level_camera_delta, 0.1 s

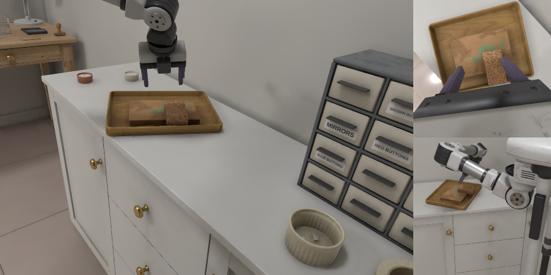R -91 294 812, -2 87 50, 98 -8 18, 82. Camera 427, 4 49 87, 100 -9 0

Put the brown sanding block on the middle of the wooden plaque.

R502503499500500500500
